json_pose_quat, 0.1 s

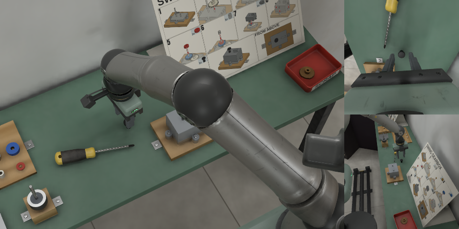R 534 227 59, -1 0 -100, 99 14 -1, 39. Camera -165 480 1331, 44 -25 -86, -47 -88 1
{"arm": {"position": [0.534, 0.227, 0.059], "rotation": [0.003, -0.656, -0.755, 0.004], "gripper": 0.039}}

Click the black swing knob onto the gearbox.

{"arm": {"position": [0.534, 0.220, 0.053], "rotation": [0.000, -0.704, -0.710, -0.001]}}
